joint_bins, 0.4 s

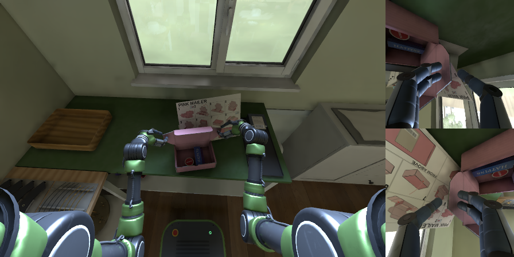R joints 9 4 110 26 -53 -154, 619 -169 185, 39 62 -68, -90 40 -15, 29, tips 0 -23 146, 12 23 147, -12 22 147. L joints 3 -8 122 1 -49 -129, 570 172 184, 54 -49 -68, 76 63 15, 29, tips 0 23 145, 12 -23 146, -12 -23 147. Torso joints 616. Base. Head 0 52. Camera 108 0 855, 61 0 -79, 0 -100 0

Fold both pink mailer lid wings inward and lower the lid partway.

123 126 127 124 133 132 21 128 134 128 128 123 128 128 122 128 122 128 125 121 131 136 29 128 123 128 128 133 128 128 133 128 128 128 128 128 128 128
